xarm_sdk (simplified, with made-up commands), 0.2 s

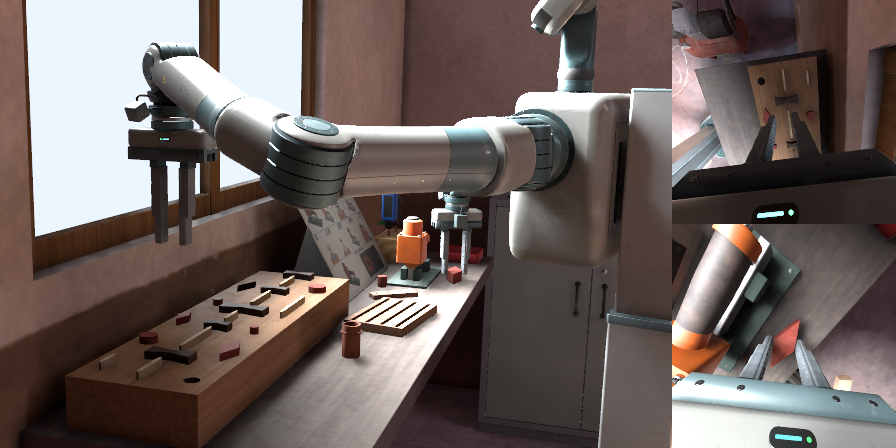R 505 -551 30, 0 0 -100, -74 -67 0, 44. L 504 560 287, 0 0 -100, 97 25 0, 30. Base. Camera -373 1515 528, 51 -84 -17, -85 -52 2
right.set_servo_cartesian([504.7, -550.7, 30.5, 179.9, 0.0, -47.8])
right.set_gripper_position(292)
left.set_servo_cartesian([504.1, 560.0, 287.0, 180.0, 0.1, 104.5])
left.set_gripper_position(197)
base.move(0.0, 0.0, 0.0)

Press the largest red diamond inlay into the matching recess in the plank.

right.set_servo_cartesian([504.6, -550.7, 30.8, 179.9, 0.0, -47.8])
right.set_gripper_position(182)
left.set_servo_cartesian([504.1, 560.0, 287.0, 179.9, 0.1, 104.5])
